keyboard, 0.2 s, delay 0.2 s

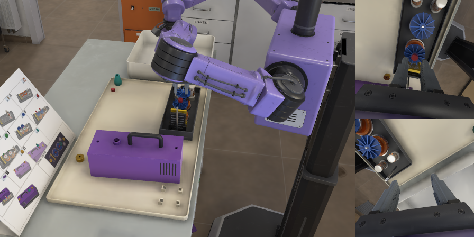R -6 711 1301, 0 100 0, -85 0 52, 67. L 28 734 1105, 0 100 0, 100 0 -10, 28. Base. Camera 1742, 1 62 79, 100 -2 0

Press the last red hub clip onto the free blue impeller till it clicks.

L> r1
